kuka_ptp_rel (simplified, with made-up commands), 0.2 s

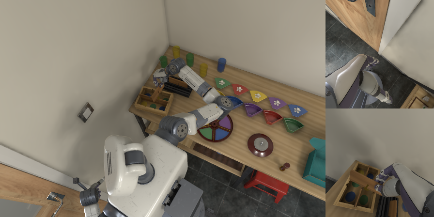R joints -34 51 46 107 80 -70 -13, 373 -521 187, -2 20 -98, 100 6 0, 0, tips 16 42 124, 25 55 125, 8 54 125, -10 40 58, -19 35 60. L joints -6 33 -27 135 22 -91 122, 355 129 96, 12 -71 -70, -34 -69 64, 96, tips 15 12 123, 21 -106 124, 4 -106 125, -13 -107 122, -28 -104 102. Torso joints 851. Base. Camera -182 72 1430, 32 -33 -89, -84 -53 -10

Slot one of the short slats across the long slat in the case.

R: PTP_REL {A1 1.72, A2 1.03, A3 -3.76, A4 -2.30, A5 2.57, A6 0.34, A7 -6.11}
